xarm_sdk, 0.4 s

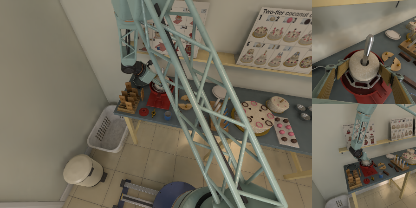R 770 352 136, 47 -47 -75, -71 -71 0, 110. Base. Camera 52 227 844, 58 13 -81, 22 -97 0
arm.set_servo_cartesian([770.3, 351.7, 135.9, 179.7, -41.7, -44.7])
arm.set_gripper_position(532)
base.move(0.0, 0.0, 0.0)

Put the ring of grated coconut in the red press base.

arm.set_servo_cartesian([770.3, 351.2, 132.1, 180.1, -41.3, -44.9])
arm.set_gripper_position(610)
base.move(0.0, -0.2, 0.0)
